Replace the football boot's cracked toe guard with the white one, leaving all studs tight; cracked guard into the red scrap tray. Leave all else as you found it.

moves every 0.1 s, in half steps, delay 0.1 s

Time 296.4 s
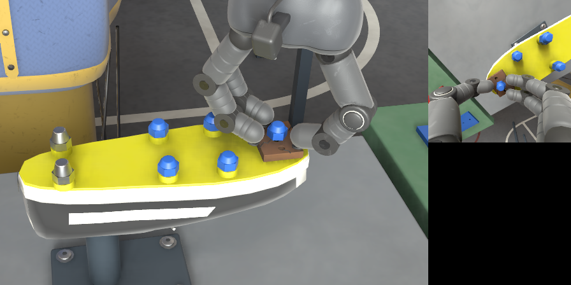C538 R520597381500600500410500544022t500477659i515521660m485522660e417463397

R499498502500506500500t500504500i500496500m500497500
Rt500505500i500495500m500495500
Ri500495500
Rt500504500i500495500m500495500
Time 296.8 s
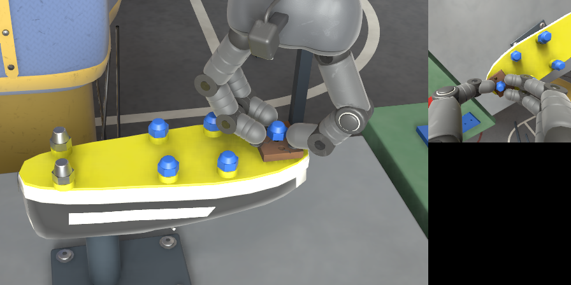C538 R520597380500600500411500546014t500481659i515517660m485518660e416463396

Rt500503500i500495500m500495500
Rt500503500i500495500m500495500
R500498503t500498500i500495500m500495500
Ri500495500m500495500
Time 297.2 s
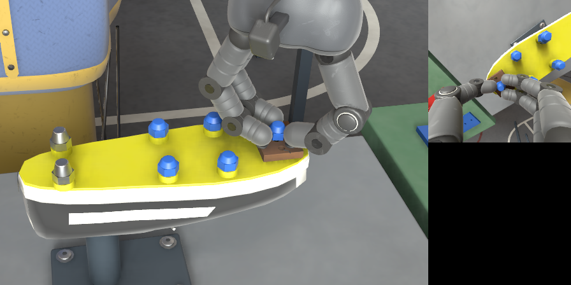C538 R520597381500600500411500546006t500484659i515511660m485513660e416463396

Ri500499500m500495500
R502498501500498500500t500501499i500499499m500499499
R502498501500496500500t500504499i500498499m500499499
R502498501500496500500t500504498i500497498m500498498
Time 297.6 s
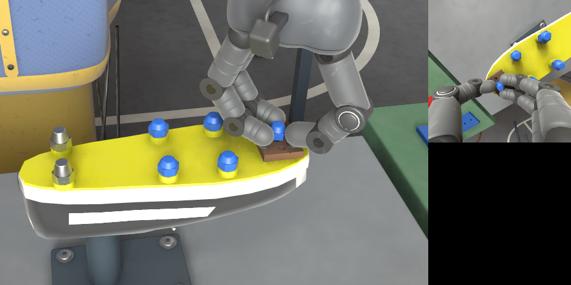C538 R520597381500600500411500545006t500482659i515510660m485511661e416463396

R500498500500496500500t500501499i500500499m500500499
Rt500497500i500506500m500505500
Rt500495500i500510500m500509500
Rt500495500i500510500m500509500
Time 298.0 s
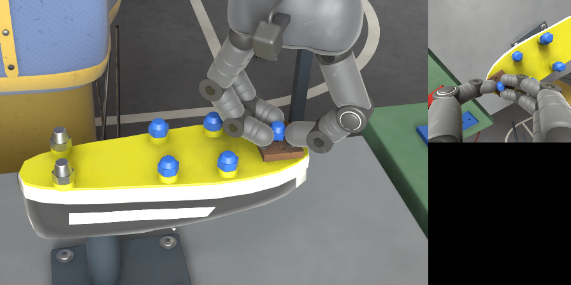C538 R520597381500600500410500543009t500482658i515513660m485514660e416463397

hold
Ri500503500m500502500
hold
R500498503
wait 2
R500498503500504500500
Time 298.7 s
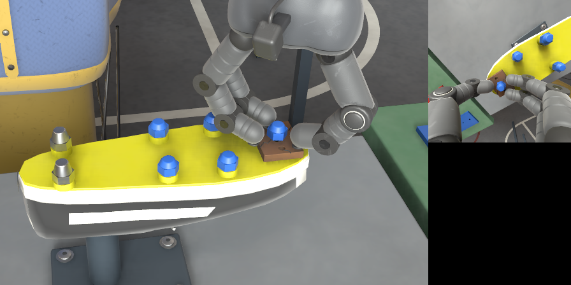C538 R521597380500600500410500543021t500478658i515521660m485521660e417463397

R502498504500508500500t500505500i500496500m500496500
Rt500506500i500495500m500495500
Ri500495500m500495500
Rt500503500i500495500m500495500
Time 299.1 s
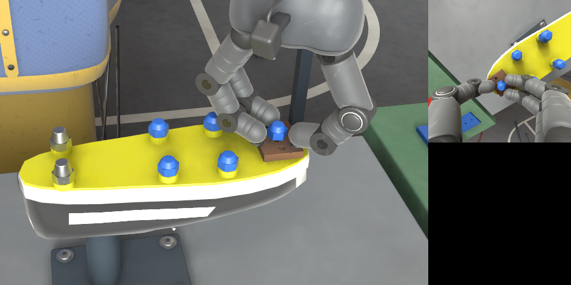C538 R521597381500600500411500546013t500482658i515517660m485517660e417464396

Rt500503500i500495500m500495500
Ri500495500m500495500
Rt500499500i500499500m500495500
Rt500498500i500501500m500495500
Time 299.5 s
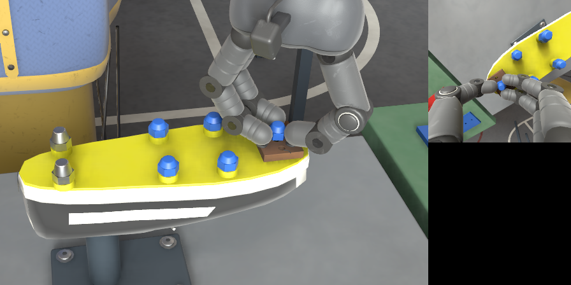C538 R521597381500600500411500546006t500485659i515513661m485512660e417464396

Rt500500499i500499499m500499499
R499498502500496500500t500503499i500497499m500499499
Rm500499498
R500498503500496500500t500502499
Rt500500499i500500499m500499500
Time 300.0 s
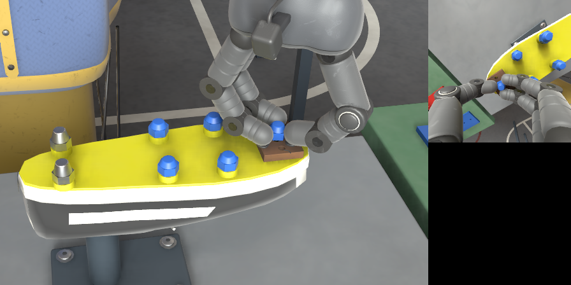C538 R521597381500600500410500544005t500485658i515512660m485511660e417464396

Rt500498500i500502500m500501501
Rt500497500i500503500m500503500
Rt500496500i500504500m500504500
Rt500495500i500505500m500505500
Ri500506500m500508500
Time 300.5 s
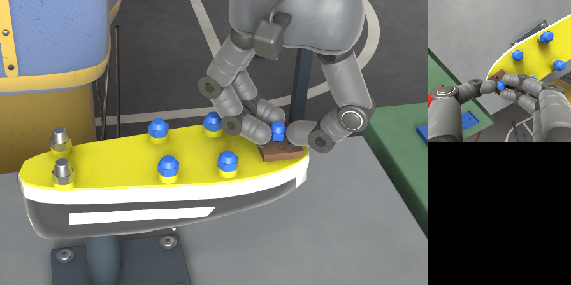C538 R521597381500600500410500544010t500482658i515515660m485513660e417464396

Rm500506500
hold
hold
hold
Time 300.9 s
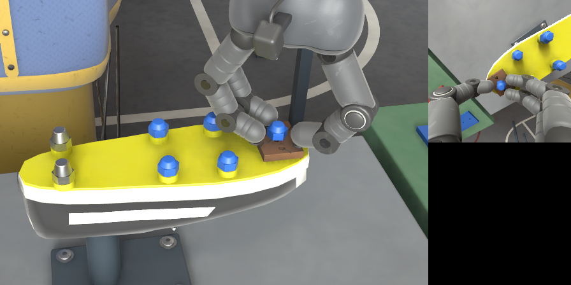C538 R521597381500600500410500544020t500478658i515521660m485520660e417464396

R499498502500502500500
R497498500500504500500t500505501i500496500m500495500
R498498499500504500500t500506501i500495500
Ri500495500m500494500
Rt500504500i500495500m500494500
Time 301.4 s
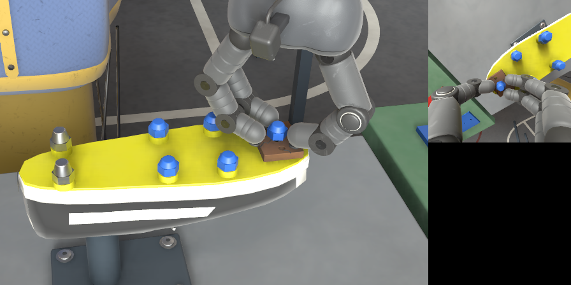C538 R520597380500600500411500545014t500481659i515518660m485517661e416464396

Rt500503500i500495500m500494500
Rt500498500i500495500m500494500
Ri500495500m500494499
R500498503i500495500m500494499
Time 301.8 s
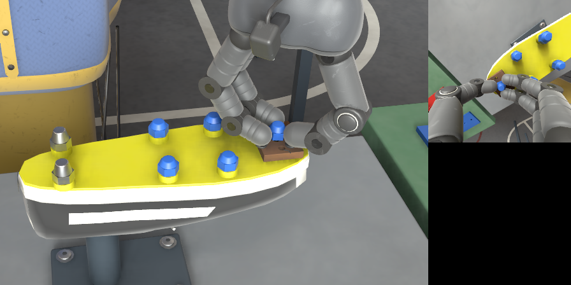C538 R520597380500600500411500546006t500484659i515512660m485513661e416464396

Rt500502499i500499499m500498498
R502498501500498500500t500505498i500499498m500497497
R502498501500496500500t500506497i500498498m500496497
R502498501499496502500t500504498m500496498
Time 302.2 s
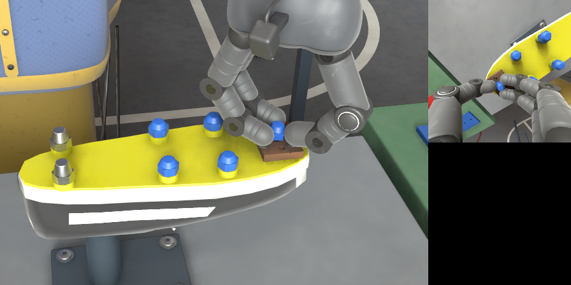C538 R520597381500600501411500545004t500484658i515510660m485511661e416464396

Rt500500499i500499500m500499500
R499496502498498499500t500497501i500501501m500501501
Rt500496500i500502500m500502500
R499498502500500500500t500495501i500504500m500504500
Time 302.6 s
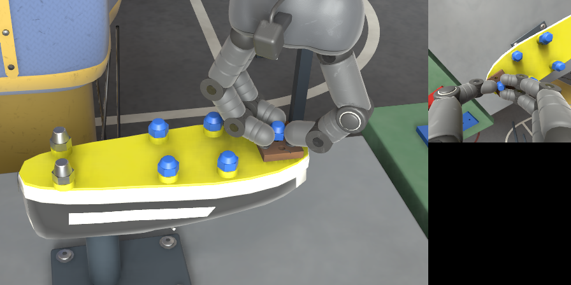C538 R520597381500600500410500543005t500483658i515511660m485511661e417463397

Rt500495500i500505500m500505500
Rt500496500i500509500m500510499
Rt500499500i500507500m500509499
Rm500506499
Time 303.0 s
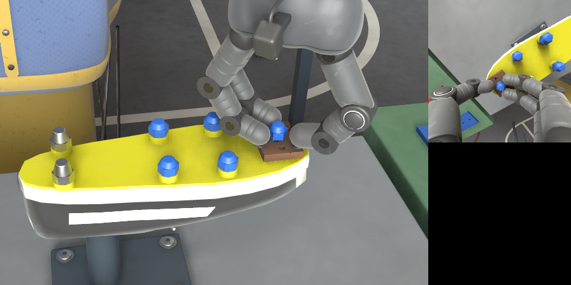C538 R520597381500600500410500543017t500478659i515516660m485517661e417463397

Rm500501500
Rm500498500
Rm500498500
R502498501500504500500
R502498501500506500500t500504500i500495500m500496500
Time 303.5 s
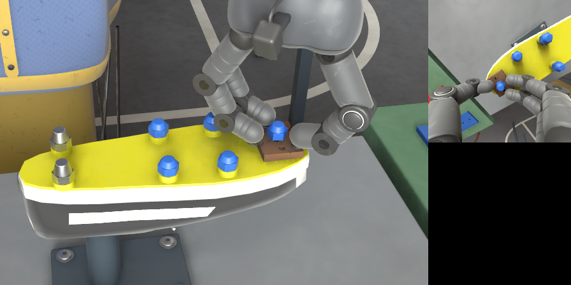C538 R520597381500600500410500543021t500478659i515521660m485521660e417463397

R500498503500506500500t500505500m500495500
Ri500495500m500495500
Rt500504500i500495500m500495500
Rt500503500i500495500m500495500
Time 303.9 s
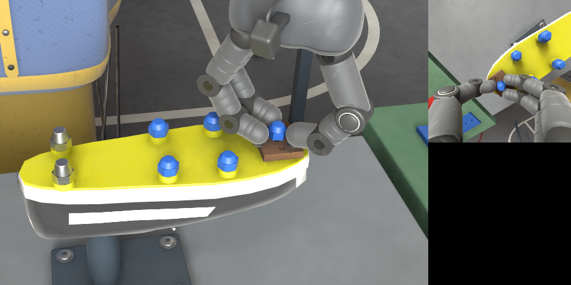C538 R521597381500600500411500547010t500483659i515515660m485515660e417464396

Rt500503500i500495500m500495500
Rt500499500i500494500m500498500
Rt500500499i500499499
R500498503500498500500t500502498i500499498m500498498
R500498503500496500500t500504498i500499498
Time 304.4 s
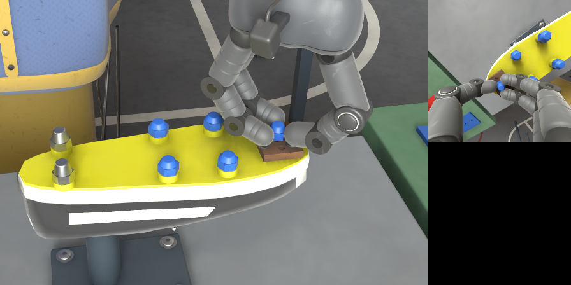C538 R520597381500600500411500546006t500484659i515511661m485513660e417464396

R500498503500496500500
R500498503500496500500t500502499m500498499
Rt500501500i500499500m500499500
R499498502500498500500t500498500i500501500m500501500
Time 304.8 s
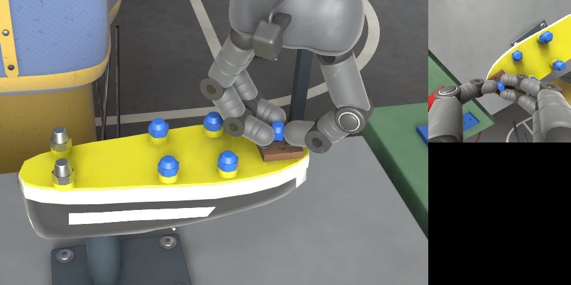C538 R521597381500600500410500544005t500485658i515511660m485512659e417464396

Rt500497500i500502500m500503500
Rt500496500i500504500m500504500
Rt500495500i500505500m500505500
Ri500508500m500506500
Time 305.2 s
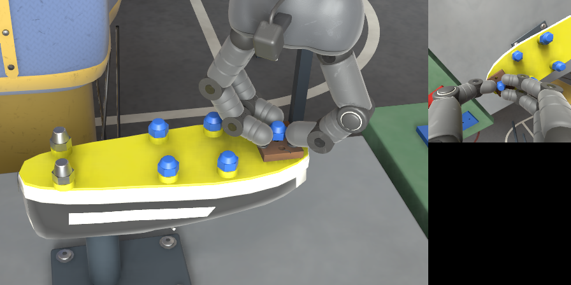C538 R521597381500600500410500543010t500482658i515513660m485514660e417464396

Ri500506500
hold
Ri500501500
hold
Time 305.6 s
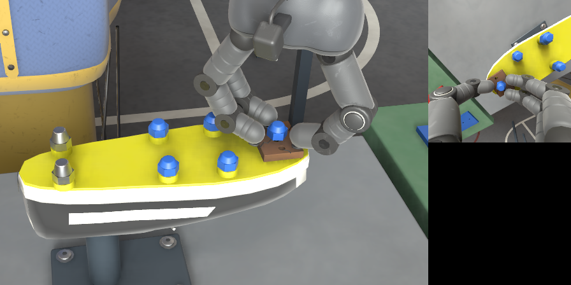C538 R521597381500600500410500543020t500478658i515521660m485520660e417464396

hold
R500498503498504499500
R500496503498506499500t500505500i500496500m500496500
R500496503500504500500i500495500
Rt500505500i500495500m500496500
Rt500503500i500495500m500495500
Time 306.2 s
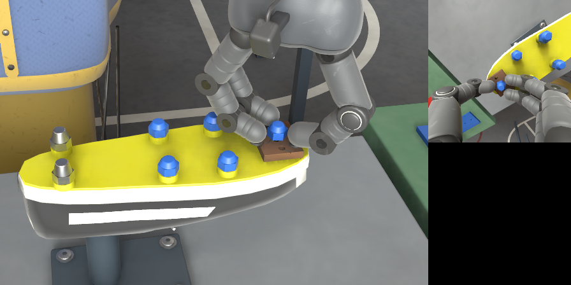C538 R521597381500600500411500546013t500482658i515517660m485517660e416464396

Rt500503500i500495500
R499498502t500503500i500495500m500496500
Rt500499500i500498500m500495500
Ri500501500
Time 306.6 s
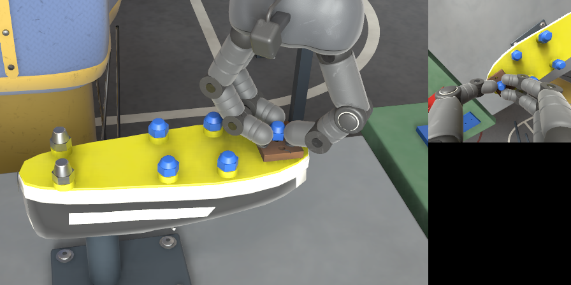C538 R521597381500600500411500546006t500484659i515512661m485512660e416464396

Rm500495500
R500498503500498500500t500501499i500499499m500500499
R502498501500496500500t500503499i500496499m500498499
R500500500500496500500t500504498i500496498m500498498
Rt500501499i500499499m500500499
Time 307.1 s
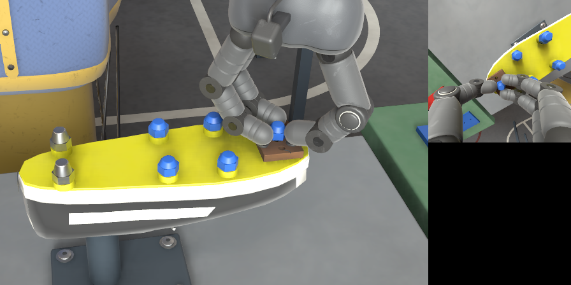C538 R521597381500600500410500544005t500484658i515512660m485511660e416464396

R499498502500498500500t500496500i500505500m500505500
Rt500494500i500509500m500509500
Rt500494501i500509500m500509500
Ri500505500
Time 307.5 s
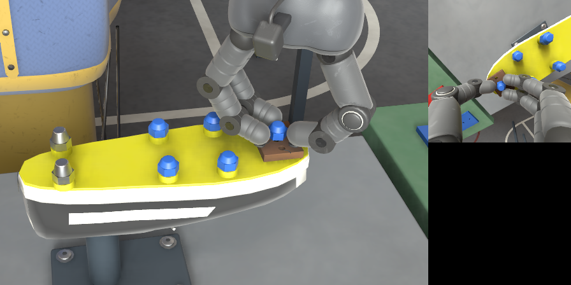C538 R521597381500600500410500543014t500480658i515517660m485517660e416464396

R500498503m500502500
hold
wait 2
R500498503500504500500
R500498503500506500500t500505500i500496500m500496500
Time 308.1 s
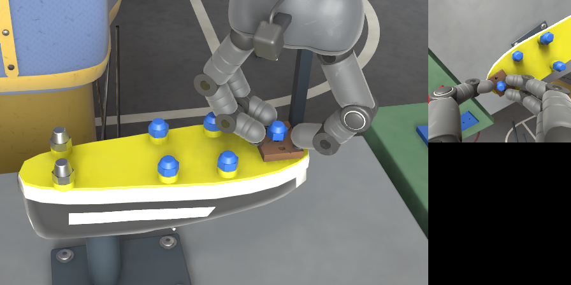C538 R521597381500600500410500543021t500478659i515520660m485521660e416464396

Rt500506500i500495500m500495500
R500498503500502500500t500506500
Rt500504500i500495500m500495500
Rt500503500i500495500m500495500
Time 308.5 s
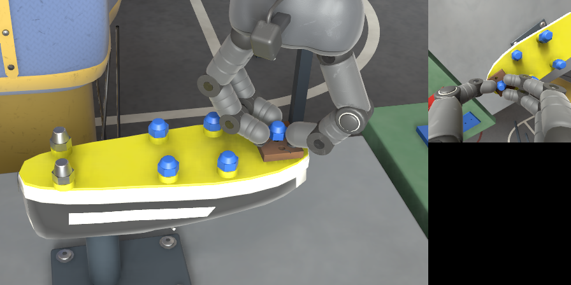C538 R521597381500600500411500546010t500484659i515516660m485516660e416464396

Rt500500499i500495500m500495500
Rt500498499i500501500m500495500
Rt500498500m500495500
Rm500495500
R499498502499496502500t500502499i500497499m500499499
Rt500504498i500495499m500499498
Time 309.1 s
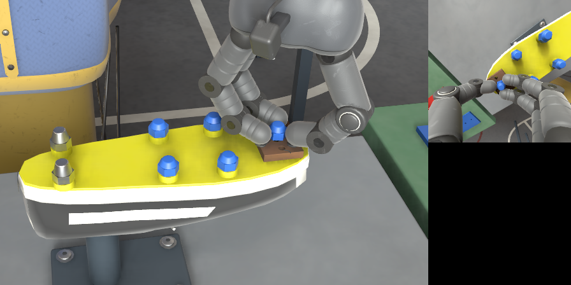C538 R521597381500600500411500546007t500483659i515514660m485510661e416464396

R502498501500496500500t500505498m500498498
Rt500502499i500499499m500501499
Rt500497500i500505500m500506500
Rt500493501i500508500m500510500
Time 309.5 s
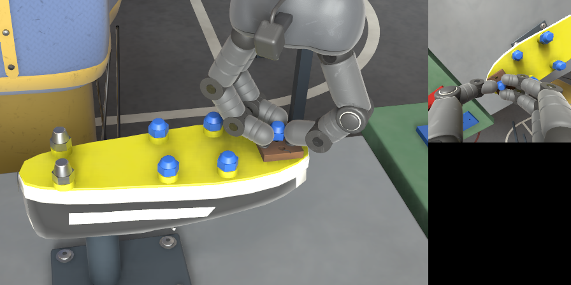C538 R521597381500600500410500544004t500485658i515512660m485510660e417464396

Ri500508500m500509500
Rm500506500
Ri500502500
hold
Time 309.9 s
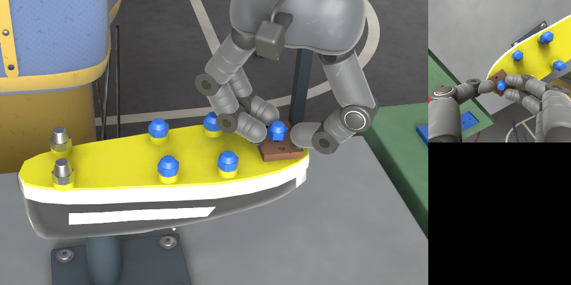C538 R521597381500600500410500544019t500479659i515520660m485520660e417464396

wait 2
R499498502498502499500
R497498500498504499500t500505499i500496500m500496500
R498498503500504500500t500506499i500495500m500495500
Rt500505500m500495500
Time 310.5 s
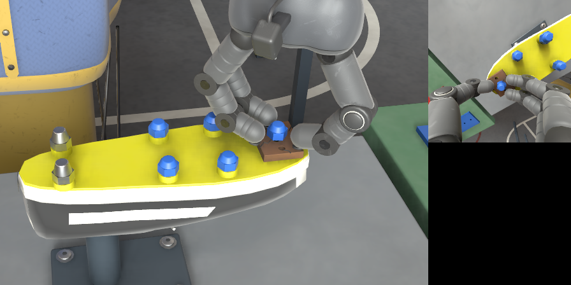C538 R520597380500600500411500545017t500480658i515519660m485519660e416464396

Rt500503500i500495500m500495500
Rt500498500i500495500m500495500
R499498502i500495500m500495500
Ri500495500m500495500
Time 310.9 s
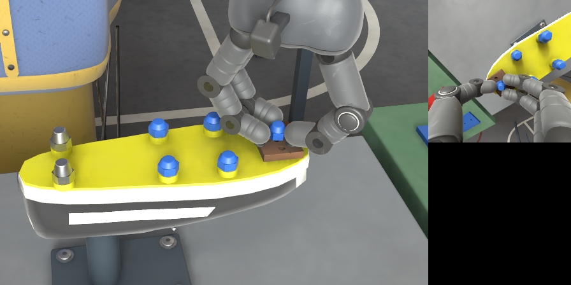C538 R521597381500600500411500546008t500483658i515514660m485514660e416464396

Ri500495500m500495500
Rt500501500i500499500m500498500
R502498501500498500500t500503499i500500499m500499499
R502498501500496500500t500504498i500499498m500498498
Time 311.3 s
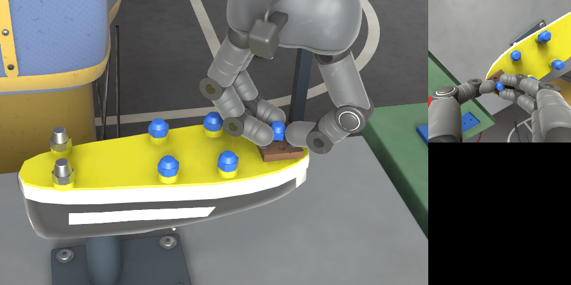C538 R520597381500600500411500545006t500482658i515510660m485511661e416464396

R502498501500496500500t500504498i500497498m500497497
Rt500502499i500500499m500499498
Rt500498500i500505500m500505499
Rt500495501i500509500m500509500
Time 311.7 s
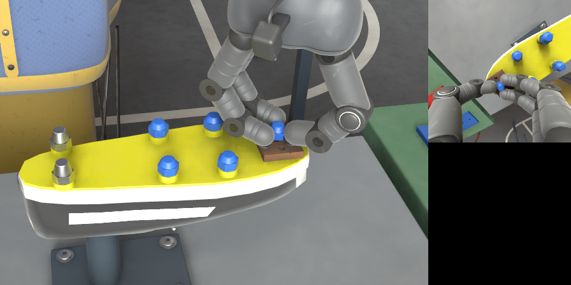C538 R520597381500600500410500544005t500484657i515511659m485511660e416464396

Rt500494502i500509501m500509501
Rt500496501
hold
Ri500501500m500501500
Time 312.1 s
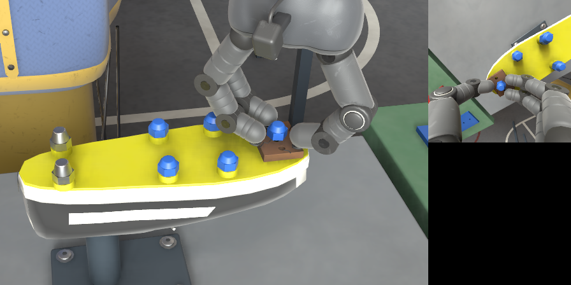C538 R521597381500600500410500544021t500478659i515520660m485521660e416464396

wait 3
R499498502500502500500
R499498502500504500500t500505500i500496500m500496500
R500498503500504500500i500495500m500495500
Rt500505500i500495500m500495500e505498504
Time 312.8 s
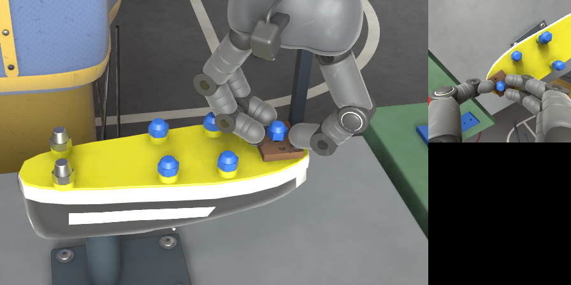C538 R520597381500600500411500545017t500480659i515519660m485519660e416464396

R500498503500502500500t500504500i500495500m500495500
Ri500495500m500495500
Rt500499500i500495500m500495500
Rt500498500i500499500m500495500
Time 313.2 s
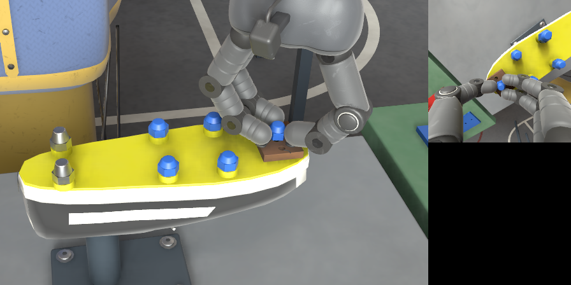C538 R521597381500600500411500546006t500483659i515512661m485512660e417463396

R499498502i500501500m500495500
R499498502500498500500t500501499i500499499m500499499
R500498500500496500500t500504498i500497498m500498498
R502498501500496500500t500505498i500495498m500498498
R502498501499496502500t500503499i500497499
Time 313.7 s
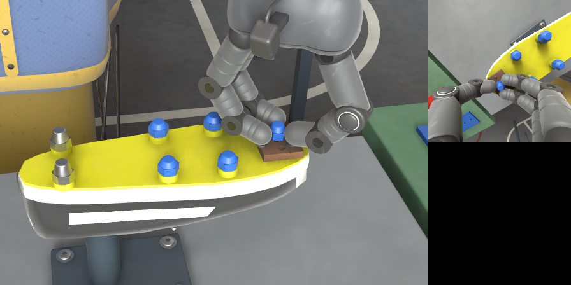C538 R520597381500600500411500545005t500484658i515511659m485511660e417463397

Rt500500499i500501500m500501499
Rt500496500i500506500m500506499
Rt500494501i500509501m500509500
Ri500509501m500508501
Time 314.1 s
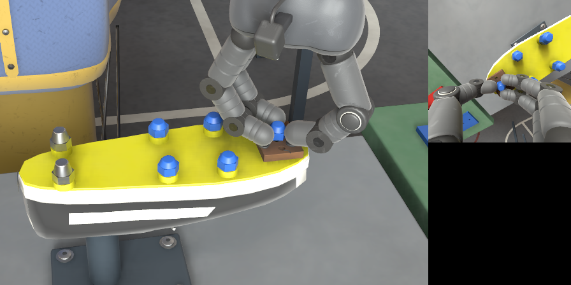C538 R521597381499600500410499543007t500483658i515512660m485513660e417463397

Ri500505500
Rm500502500
Rt500499500
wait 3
R498498503498502499500
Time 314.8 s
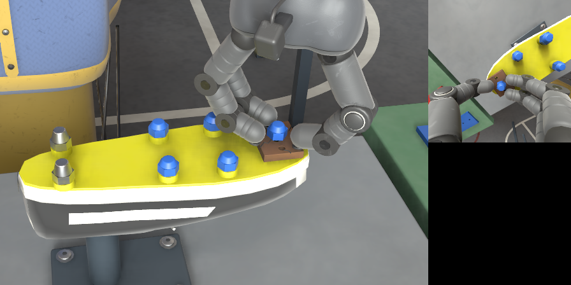C538 R521597381499600500410499543020t500478659i515520660m485520660e417463397

R498498503498504499500t500505500i500496500m500496500
R499496502500504500500i500495500m500495500
Rt500505500m500495500
R500498503500502500500t500504500i500495500m500495500
